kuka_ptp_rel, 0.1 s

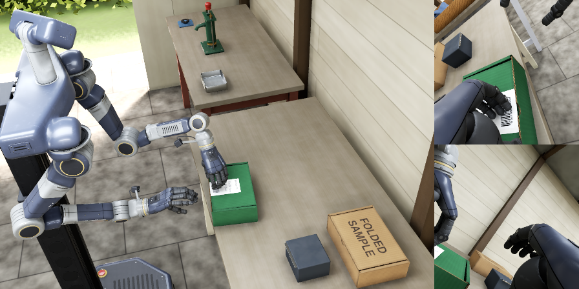R joints 4 -39 -19 101 27 39 -35, 381 -143 150, 84 -11 -53, 53 -6 85, 70, tips 15 4 125, 21 89 125, 4 89 125, -13 90 122, -28 91 109. L joints -16 28 1 74 27 -87 -59, 487 7 95, -2 10 -99, -23 97 10, 44, tips 15 -17 124, 21 -76 125, 4 -77 125, -12 -77 122, -27 -80 109. Torso joints 660. Base. Camera 340 -1298 1314, 11 77 -62, 98 -20 -8

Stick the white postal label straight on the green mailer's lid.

R: GRIP(69.8)
L: PTP_REL {A1 0.14, A2 0.38, A3 0.05, A4 1.25, A5 -0.05, A6 -1.37, A7 0.80}
L: GRIP(48.5)
L: SET_thumb({thumb_x 0.0, thumb_y 2.5, thumb_z 0.0})
L: SET_index({index_x -0.3, index_y -2.2, index_z -0.1})
L: SET_middle({middle_x -0.6, middle_y -2.7, middle_z 0.2})
L: SET_ring({ring_x 0.0, ring_y -2.6, ring_z 0.0})
L: SET_little({little_x 0.0, little_y -2.0, little_z 0.0})
